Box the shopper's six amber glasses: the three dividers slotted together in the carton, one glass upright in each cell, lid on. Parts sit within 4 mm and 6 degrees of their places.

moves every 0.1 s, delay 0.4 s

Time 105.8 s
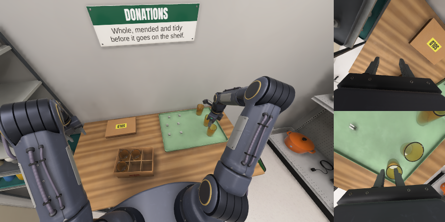C548 R580673377499600498567502574026e576562319 L375657341500600500574500568057e424559294 E485547

hold
hold
hold
hold
hold
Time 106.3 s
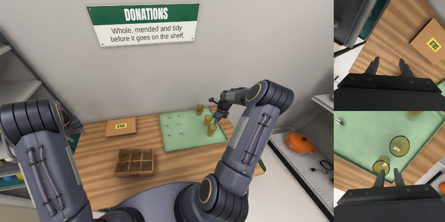C548 R587674380499600499567502574026e579565321 L375657341500600500574500568057e424559294 E485547

hold
R498498499
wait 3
R500507499
R499515499
R499519499
R500518499
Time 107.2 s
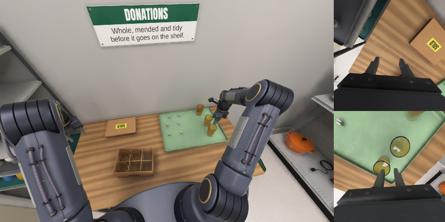C548 R586674380499600499567502574026e579565320 L375657341500600500574500568057e424559294 E485547

R500515499
R500511499
R500505499
R500501499
hold
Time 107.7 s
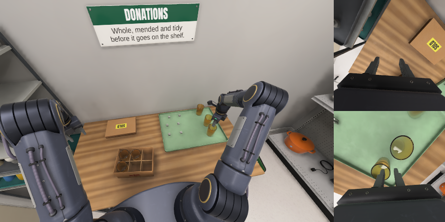C548 R586682380499600498567502574026e579570324 L375657341500600500574500568057e424559294 E485547

R499499499500500500474
hold
hold
R500499499
hold
hold
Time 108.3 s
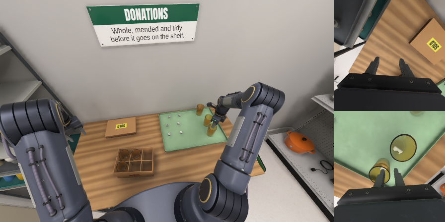C548 R586684380499600498567502574025e579571325 L375657341500600500573500568057e424559294 E485547

hold
hold
R500487499
R500473499
R499458499
R497449498
